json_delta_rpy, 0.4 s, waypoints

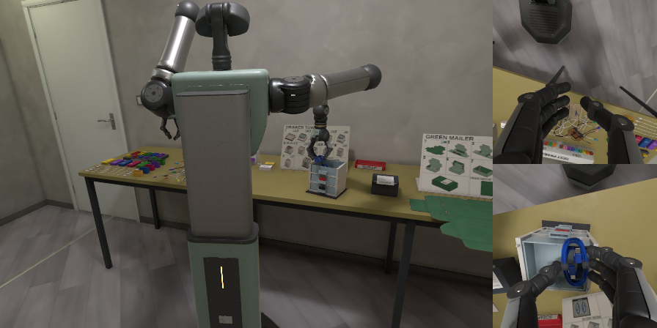R 504 -380 192, 0 0 -100, 37 93 0, 40, tips 0 -29 145, 23 26 146, 0 29 147, -23 27 146. L 398 331 335, 1 1 -100, -1 100 1, 15, tips 0 17 144, 23 -15 146, 0 -16 146, -23 -15 146. Base. Camera -966 -206 659, 94 13 -32, 12 -99 -4

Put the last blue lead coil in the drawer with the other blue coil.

{"right": {"position": {"x": -9.9, "y": -53.8, "z": -4.5}, "rotation": {"roll": -0.7, "pitch": 0.0, "yaw": -9.4}, "grip": 0.20, "thumb": {"thumb_x": 0.0, "thumb_y": 15.3, "thumb_z": -4.2}, "index": {"index_x": 0.0, "index_y": -6.8, "index_z": -1.8}, "middle": {"middle_x": 0.0, "middle_y": -11.8, "middle_z": -2.9}, "ring": {"ring_x": 0.0, "ring_y": -8.0, "ring_z": -2.0}}, "left": {"position": {"x": 0.0, "y": -0.1, "z": 0.0}, "grip": 0.13, "thumb": {"thumb_x": 0.0, "thumb_y": 0.1, "thumb_z": 0.0}, "index": {"index_x": 0.0, "index_y": -0.1, "index_z": 0.0}, "middle": {"middle_x": 0.0, "middle_y": -0.1, "middle_z": 0.0}, "ring": {"ring_x": 0.0, "ring_y": -0.8, "ring_z": 0.1}}, "base": {"forward": 0.1, "left": -0.1, "turn_left": 0.0}}
